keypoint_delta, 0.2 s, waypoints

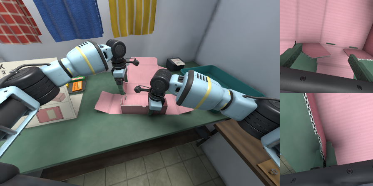R 52 417 289, -14 99 1, 3 0 100, 3. L -91 354 427, 7 100 -4, -6 -3 -100, 110. Base. Head 7 44. Camera 1220, 0 69 72, 100 0 0

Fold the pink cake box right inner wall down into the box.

R499512502501500504501500495 L500502481499497495500503495 B500500500
